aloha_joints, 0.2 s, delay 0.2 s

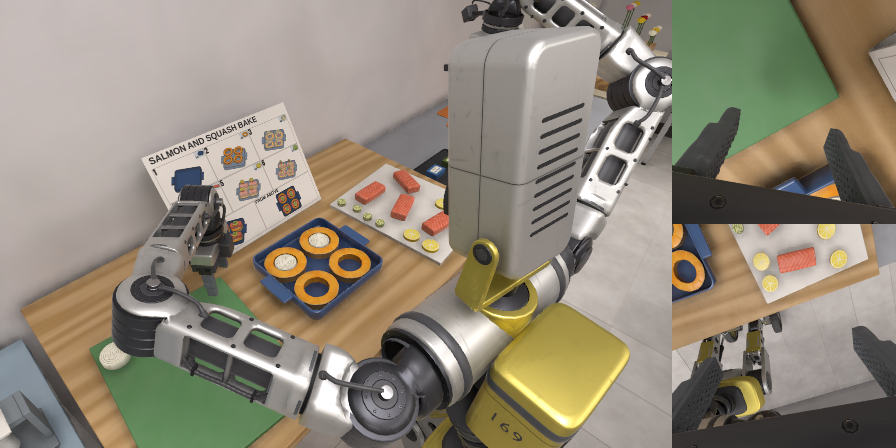R joints -5 138 37 82 -40 115 -157, 325 -325 424, 0 0 -100, 0 -100 0, 110. L joints 106 36 -112 80 -75 80 87, 526 216 78, 0 -1 -100, 74 -68 1, 72. Torso joints 395. Base. Camera -89 412 755, 57 -50 -65, -64 -77 3
[1.847, 0.634, -1.957, 1.388, -1.307, 1.394, 1.515, 0.65, -0.084, 2.410, 0.639, 1.438, -0.701, 2.009, -2.744, 1.00, 0.395, 0.000, 0.000, 0.000]

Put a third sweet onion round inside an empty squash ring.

[1.835, 0.795, -1.960, 1.289, -1.334, 1.434, 1.242, 0.65, -0.084, 2.411, 0.639, 1.438, -0.702, 2.009, -2.744, 1.00, 0.395, 0.000, 0.000, 0.000]
